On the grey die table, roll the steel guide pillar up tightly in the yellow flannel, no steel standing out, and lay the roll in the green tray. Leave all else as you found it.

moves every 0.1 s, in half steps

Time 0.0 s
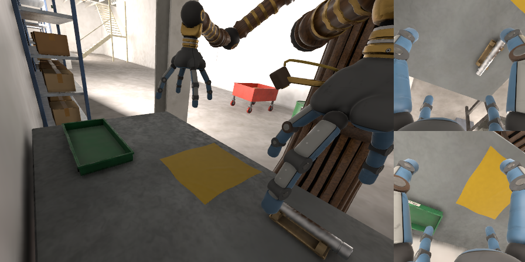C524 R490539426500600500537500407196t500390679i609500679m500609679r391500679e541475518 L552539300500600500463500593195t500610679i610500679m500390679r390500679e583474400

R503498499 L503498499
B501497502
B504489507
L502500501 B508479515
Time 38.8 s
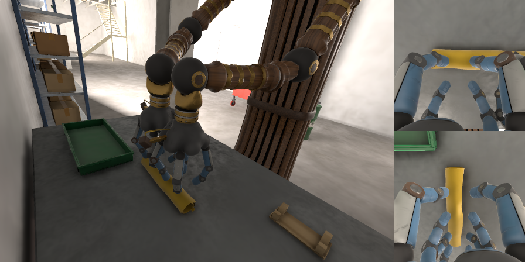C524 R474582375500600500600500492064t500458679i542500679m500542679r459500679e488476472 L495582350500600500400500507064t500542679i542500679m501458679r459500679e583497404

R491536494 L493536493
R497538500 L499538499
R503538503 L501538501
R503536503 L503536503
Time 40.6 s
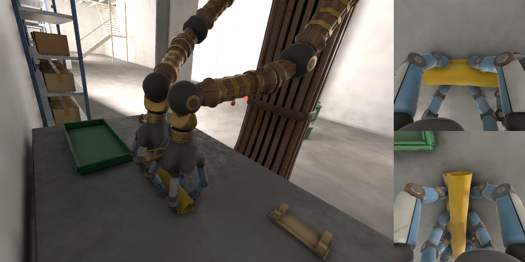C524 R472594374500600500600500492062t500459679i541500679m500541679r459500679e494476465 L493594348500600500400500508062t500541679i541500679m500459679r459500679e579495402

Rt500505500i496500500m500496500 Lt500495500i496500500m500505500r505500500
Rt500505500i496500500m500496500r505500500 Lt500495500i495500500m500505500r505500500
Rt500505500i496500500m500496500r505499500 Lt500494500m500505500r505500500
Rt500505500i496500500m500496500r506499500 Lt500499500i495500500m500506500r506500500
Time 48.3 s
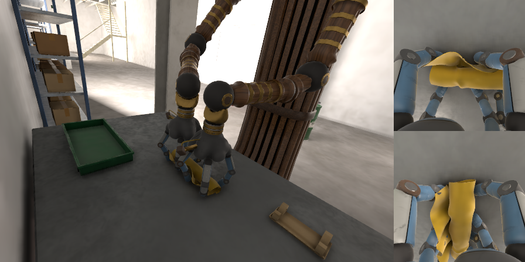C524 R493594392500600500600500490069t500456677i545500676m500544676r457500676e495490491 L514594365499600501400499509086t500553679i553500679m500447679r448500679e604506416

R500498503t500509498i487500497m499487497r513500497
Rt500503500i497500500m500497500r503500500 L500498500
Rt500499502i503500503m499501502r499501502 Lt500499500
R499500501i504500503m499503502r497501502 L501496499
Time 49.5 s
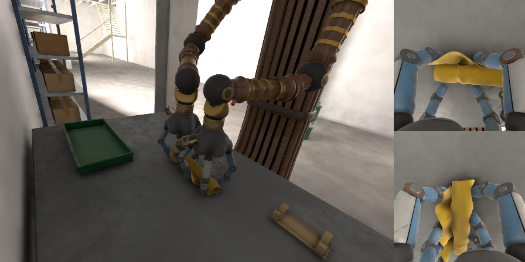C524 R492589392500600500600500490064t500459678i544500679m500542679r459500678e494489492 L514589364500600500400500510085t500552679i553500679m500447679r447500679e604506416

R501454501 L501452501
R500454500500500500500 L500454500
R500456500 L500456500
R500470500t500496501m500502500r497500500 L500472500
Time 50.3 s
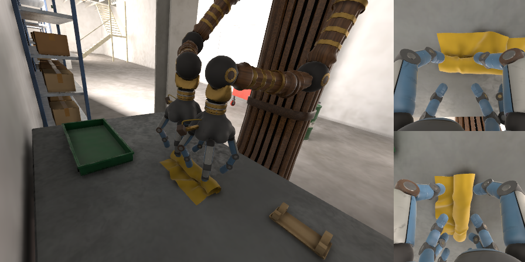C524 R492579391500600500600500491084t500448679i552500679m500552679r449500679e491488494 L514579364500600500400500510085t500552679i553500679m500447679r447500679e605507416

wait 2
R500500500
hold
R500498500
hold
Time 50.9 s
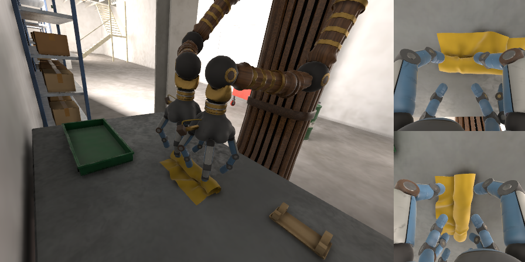C524 R491579391500600500600500490085t500448679i552500679m500552679r448500679e491488494 L514579364500600500400500510085t500552679i553500679m500447679r447500679e605507416

hold
R509500508t500505500i495500500m500495500r505500500 L509498508t500495500i495500500m500505500r505500500
R516500513t500511500i489500500m500490500r510500500 L516498513t500489500i490500500m500511500r511500500
R520500514500502500500t500512500i488500500m500488500r512500500 L519500515500502500500t500488500i488500500m500512500r512500500
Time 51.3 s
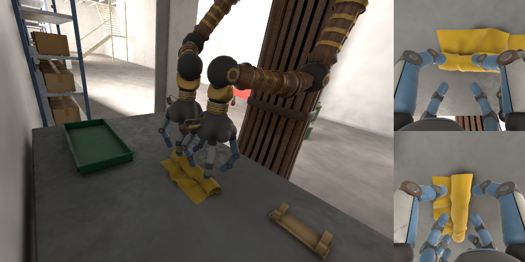C524 R493579393500600500600500490071t500456679i546500679m500546679r454500679e492489495 L516579365500600500400500510070t500544679i547500679m500454679r454500679e606507417

R521498515t500512500i488500500m500488500r512500500 L519502515t500488500i488500500m500512500r512500500
R520500517t500512500i487500500m500488500r512500500 L519500515t500488500i488500500m500513500r512500500
R517500514t500511500i487500500m500488500r512500500 L519500515t500489500i488500500m500513500r512500500
R519500512t500506500i494500500m500495500r505500500e502502507 L519502515t500495500i495500500m500506500r506500500
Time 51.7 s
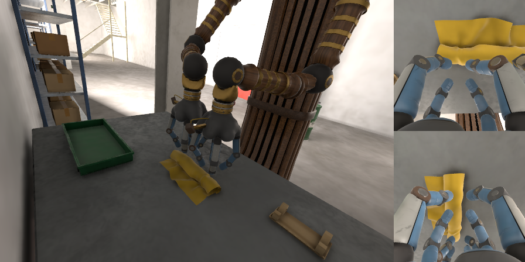C524 R497579395500600500599500490045t500469679i533500679m500533679r467500679e494491498 L519579368500600500401500510044t500531679i534500679m500467679r467500679e611508419

R520500514500502500500t500503500i495500500m500494500r505500500e502504510 L517500514500502500500t500497500i494500500m500505500r506500500
R519500515t500505498i493500497m500494497r506500497 L517500514t500497499i496500498m500504498r504500498
R519502515t500501500i498500500m500498500r502500500 L519500515t500493497i490500496m500510496r509500496
R519500515m500499500r501500500 L519502515t500499499i498500499m500502499r502500499
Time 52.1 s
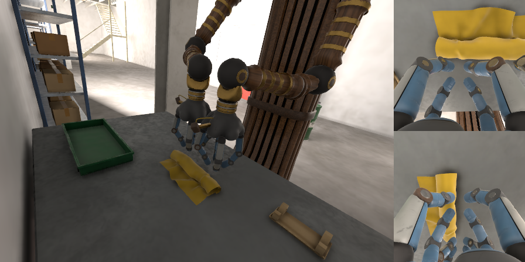C524 R501580398500600500599500489034t500474678i526500678m500527678r473500678e495493501 L523579371500600500401500511032t500526678i527500677m500474678r474500677e615509421

R519502515i502500501 L519504515500502500500t500502501i501500501m500498501r499500501
R517510514500502500500 L516512513i503500502
R514518511 L511522508
R509528506 L504530504r499500501
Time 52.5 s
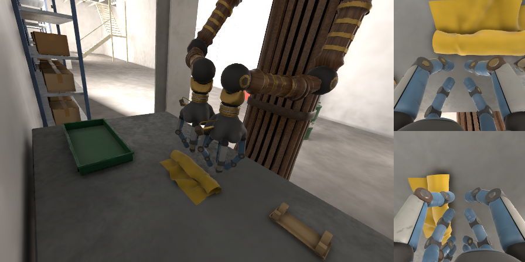C524 R504583401500600500599500488036t500473679i528500679m500528678r472500678e498494504 L526583373500600500401500512035t500528679i528500678m500473678r473500678e618509422

R500532500 L499532499
R490530493 L487526490
R481522488 L480516483
R474506481 L473500479
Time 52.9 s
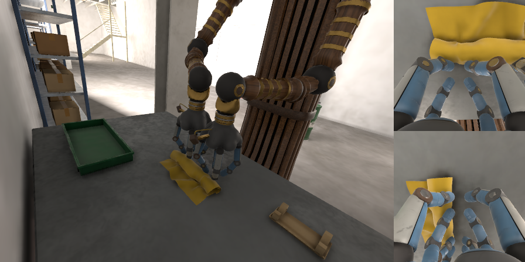C524 R501589399500600500599500488035t500473679i528500679m500528678r472500678e498494501 L523589371500600500401500512035t500527679i527500678m500472678r472500679e615509421

R471492478 L471490478
R469486475 L469488475
R466488475 L469492475
R469492475 L469494475
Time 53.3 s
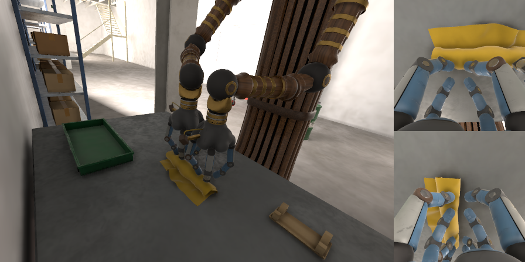C524 R494587393500600500599500488034t500474678i528500679m500528678r473500678e494491495 L515586365500600500401500512034t500527678i527500678m500472678r472500679e607507417

R469498475 L469498475
R466504475t500498501 L469504475t500502501
R466508475t500497501r499500501 L469510475
R469512475 L467510476t500503501i501501501
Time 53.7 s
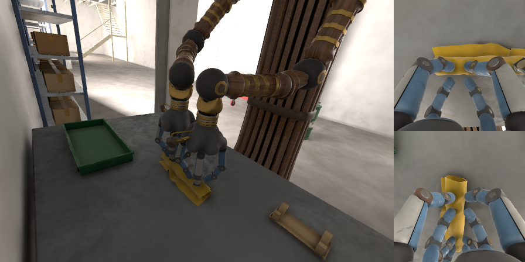C524 R487586387500600500599500488035t500473678i528500679m500528678r475500677e492487488 L508587359500600500401500512035t500527678i527500678m500472678r472500679e598505413

R469512478t500496502r497499502 L469508478
R469504478t500499501 L469500478t500501501i502500502
R469492478r498500501 L469490475t500499500
R467490476t500501499 L469490475i499500500
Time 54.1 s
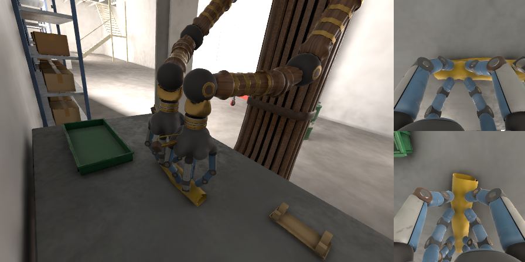C524 R479587381500600500599500488037t500471680i528500679m501528679r472500679e490483481 L501587354500600501401500512037t500528679i529500680m500472678r472500679e590501408

R469494475 L469494475
R466498475r501500500 L469500475i499500499
R466502475m499500501 L469502475
R473494479 L474492481
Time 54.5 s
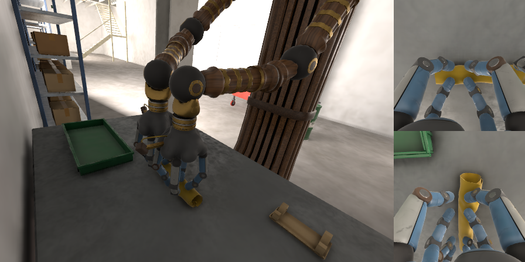C524 R472586376501600500599500488035t500472679i527500678m500527678r472500679e489477472 L494586348500600501401500512035t500528679i527500679m500473678r474500678e581496403

R486482489m499501501 L486480489m499500501r498500501
R510470510e485498519 L513468510
R537464531 L537464531
R553476543 L554478545
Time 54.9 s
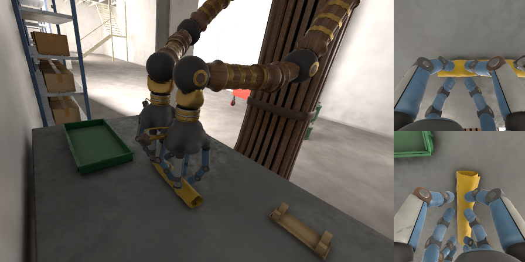C524 R475580378500600499599500488036t500472679i527500679m499528679r473500679e487478477 L497580351500600500401500512036t500528679i527500679m500473679r472500679e585499405

R556492543m501500500 L554492545
R534500528 L536502526
R513502510
L499502499m501500500
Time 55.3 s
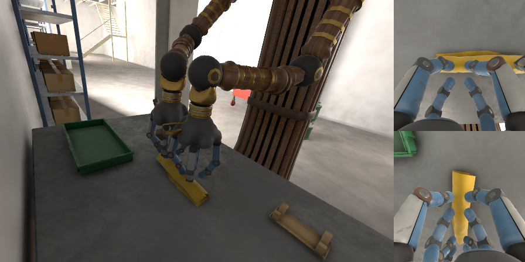C524 R481580383500600500599500488036t500472679i528500679m500528679r473500679e488482484 L503580356500600500401500512036t500528679i527500679m499473679r472500679e593502410

hold
hold
hold
R503496506 L504496504
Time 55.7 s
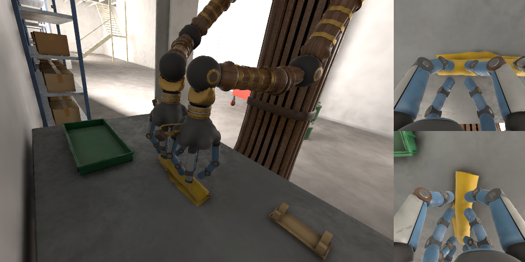C524 R481580383500600500599500488036t500472679i528500679m500528679r473500679e488482484 L503580355500600500401500512036t500528679i527500679m500473679r472500679e592502410

R503496506 L504496504
R503498503
hold
hold
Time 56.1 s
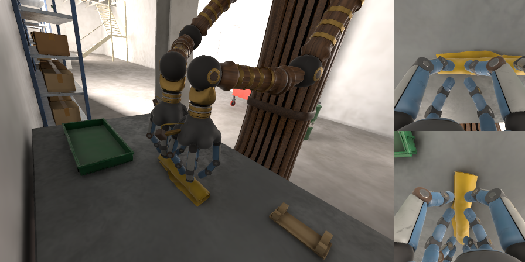C524 R481580383500600500599500488036t500472679i528500679m500528679r473500679e488482484 L503580356500600500401500512036t500528679i527500679m500473679r472500679e593502410

hold
R524498518 L524498518
R547500535 L546500536
R559502546 L559504546
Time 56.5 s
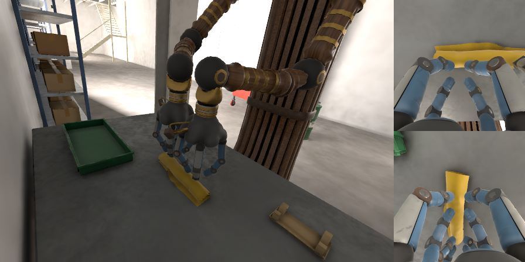C524 R488580388500600500599500488036t500472679i528500679m500528679r473500679e489485489 L509580360500600500401500512036t500528679i527500679m500473679r472500679e598505413

R557506545 L556506543
R539524529 L537524528
R514540511 L514542511
R496542496 L496542496
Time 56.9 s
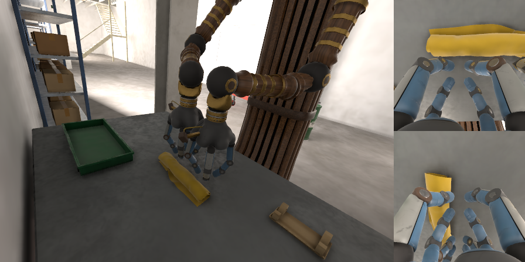C524 R494585393500600500599500488036t500472679i528500679m500528679r473500679e494490495 L516585366500600500401500512036t500528679i527500679m500473679r472500679e606507417

R484530487 L484528487
R480508486 L480508483
R477490483 L477492483
R476486482r499500500e481478471 L476486482
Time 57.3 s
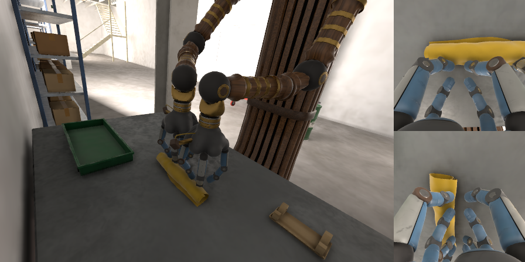C524 R489588389500600500599500488036t500472679i528500679m500528679r473500679e493488490 L510588361500600500401500512035t500527679i527500678m500473679r472500679e601506414

R474488481 L473486479
R473492479 L473492479
R471494478 L471496478
R471498478t500499501 L473498479t500502501
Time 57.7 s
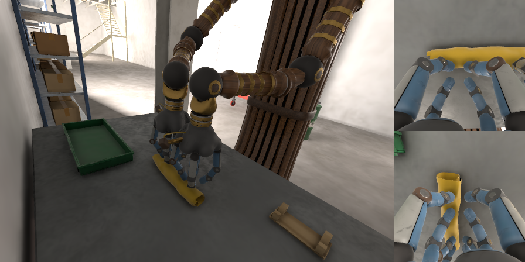C524 R483586384500600500599500488035t500473678i528500679m500528679r474500678e490484484 L504586356500600500401500512034t500526678i527500678m500473679r472500679e594503411

R470504479 L473502479
R471506481r497499501 L473506479i502500501
R474510481t500498501 L473510479t500503501
R473512482t500498501r496499502 L474512481t500502501i503500502
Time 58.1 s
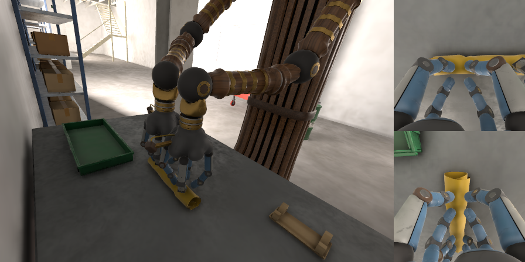C524 R477587379500600500599500488036t500472679i528500679m500528679r475500677e489480477 L498587352500600500401500512036t500528679i526500677m500473679r472500679e586499407

R476512485t500499500 L479510482t500499500
R487508493t500501500r496500503 L489506489t500499500
Rt500501500
Rr501501500 Li499500500
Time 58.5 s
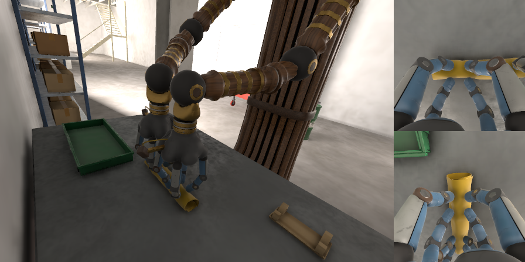C524 R473588377500600500599500488036t500472679i528500679m501528679r470499680e490478473 L495588349500600500401500512036t500528679i529500680m500472679r472500679e582497404

hold
Rr502500499
hold
R500502500t500500499 L500500500i499500499
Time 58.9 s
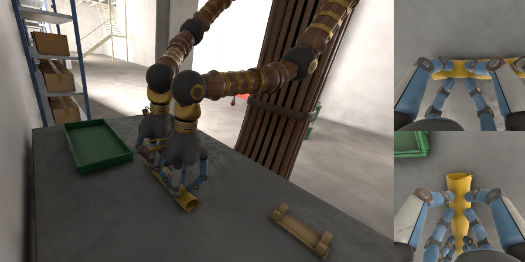C524 R474588377500600500599500488036t500472679i528500679m501528679r471500679e490478473 L495588349500600500401500512036t500528679i528500680m500472679r472500679e582497404

R500502500 L499502499
hold
Rm499500499r501501499 Lr501501500
Rm498500499
Lm501501499
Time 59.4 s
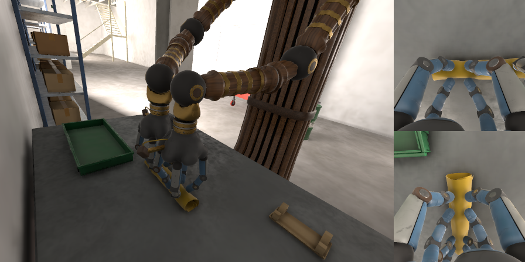C524 R474589377500600500599500488036t500472678i528500679m501528679r472499679e490478472 L495589349500600500401500512036t500528679i528500679m499472679r472499679e582497404

Rt500495501i504499500m498505500r496501500 Lt500504499i503499499m501497499r497501499
Rt500488501i511499500m498512500r489501500 Lt500510499i510499499m501490499r491501499
Rt500484500i519499499m499519499r483501499 Lt500516499i517499500m501483499r483501499
Rt500485500i517500500m501516500r484500500 Lt500516500i518500501m500482500r482500500
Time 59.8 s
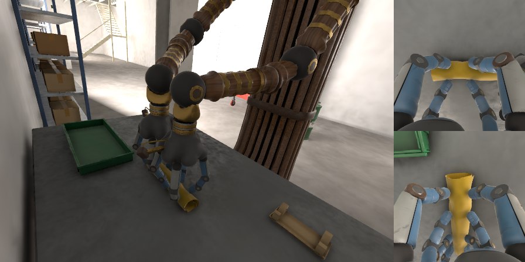C524 R473589377500600500599500488064t500458679i541500678m499542678r460500678e490478472 L495589349500600500401500512061t500541678i540500678m500460678r460500678e582497404

R500498503t500491500i510500500 Li511500501m500488501r488500501
Rm501503501 Lm500495501r495500501
hold
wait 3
R503496503
